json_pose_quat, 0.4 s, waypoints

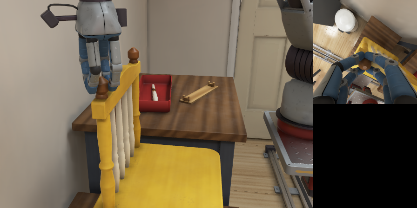R 805 365 1009, 0 0 -100, 55 -84 0, 0, tips 19 -7 145, 18 7 145, -18 8 146, -18 -7 145. Base. Camera 619 913 1191, 14 -92 -36, -99 -15 0
{"arm": {"position": [0.805, 0.365, 1.009], "rotation": [0.002, -0.958, -0.286, 0.000], "gripper": 0.000, "thumb": [0.019, -0.007, 0.145], "index": [0.018, 0.007, 0.145], "middle": [-0.018, 0.008, 0.146], "ring": [-0.018, -0.007, 0.145]}, "base": [0.000, 0.000, 0.000]}

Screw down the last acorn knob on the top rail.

{"arm": {"position": [0.805, 0.365, 1.011], "rotation": [0.002, -0.944, -0.330, 0.001], "gripper": 0.029, "thumb": [0.018, -0.022, 0.146], "index": [0.018, 0.021, 0.146], "middle": [-0.018, 0.021, 0.146], "ring": [-0.018, -0.023, 0.147]}}
